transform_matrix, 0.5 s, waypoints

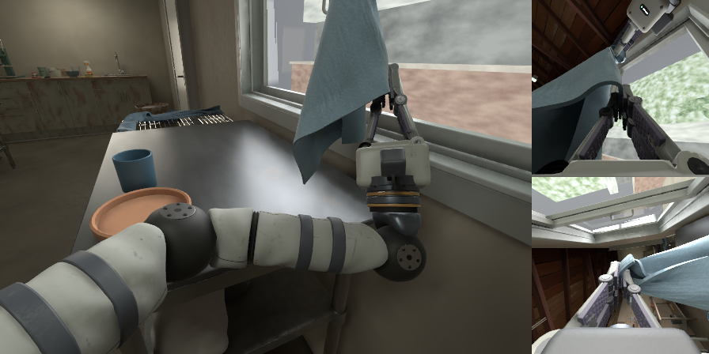R 573 51 433, 83 54 13, 1 22 -98, 3. L 555 7 251, 52 17 84, -2 -98 21, 3. Head 21 25. Camera 143 32 284, 85 32 -43, 35 -94 0
right matrix: 0.556 0.014 0.831 0.573 -0.814 0.216 0.540 0.051 -0.172 -0.976 0.131 0.433; gripper: 0.003
left matrix: -0.856 -0.020 0.516 0.555 0.127 -0.976 0.174 0.007 0.501 0.215 0.839 0.251; gripper: 0.003
head: 0.360 0.441

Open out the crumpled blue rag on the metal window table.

right matrix: 0.556 0.019 0.831 0.573 -0.814 0.214 0.540 0.051 -0.168 -0.977 0.134 0.435; gripper: 0.000
left matrix: -0.743 -0.334 0.581 0.547 0.489 -0.862 0.130 -0.009 0.458 0.381 0.804 0.258; gripper: 0.000
